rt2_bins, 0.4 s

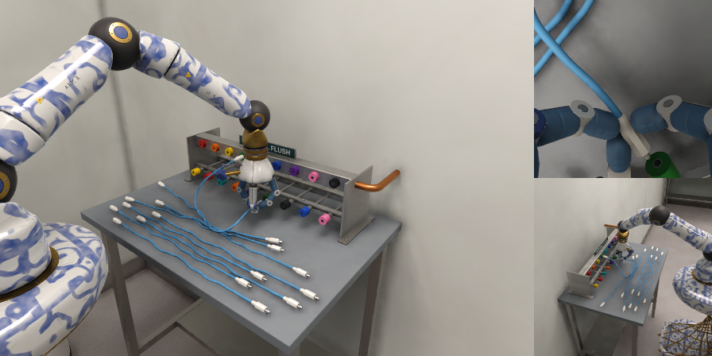R 597 -93 43, 3 1 -100, 87 49 3, 9, tips 0 -11 131, 14 7 133, -10 3 131. Base. Camera -45 -648 511, 71 58 -41, 63 -78 0

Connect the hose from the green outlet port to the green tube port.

0 136 129 126 126 126 128 255 128 128 128 128 128 128 128 128 128 128 128 128
